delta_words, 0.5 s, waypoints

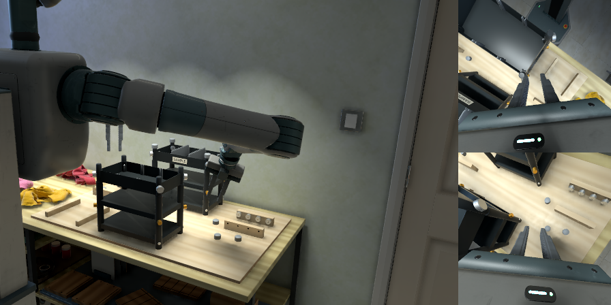R -29 543 1381, -25 91 34, 96 29 -6, 31. L -441 420 1549, 4 98 -22, -96 -3 -29, 32. Base. Camera 1511, 1 26 97, 100 -5 0

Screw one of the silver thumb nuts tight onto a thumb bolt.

R right 108 down 80 away 94 tipaway 8 cw 18 tipleft 1 L right 157 up 22 near 6 tipnear 8 ccw 35 tipleft 9 open 4 B500500500
